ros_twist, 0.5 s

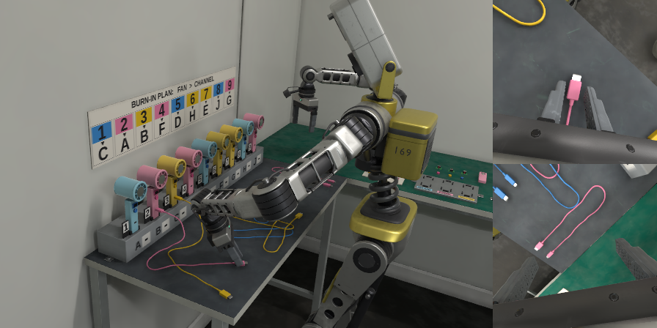R 405 -358 226, 0 0 -100, 83 -55 0, 110. L 290 354 23, -42 -26 -87, -53 85 0, 27. Base. Camera -254 1376 808, 43 -82 -39, -87 -49 6

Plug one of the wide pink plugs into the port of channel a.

right_twist: {linear: {x: 0.000, y: 0.000, z: 0.000}, angular: {x: 0.00, y: 0.00, z: 0.00}}
right_gripper: {position: 0.110}
left_twist: {linear: {x: -0.002, y: -0.001, z: -0.014}, angular: {x: -0.02, y: 0.01, z: -0.01}}
left_gripper: {position: 0.000}
cmd_vel: {linear: {x: 0.000, y: 0.000}, angular: {z: 0.000}}
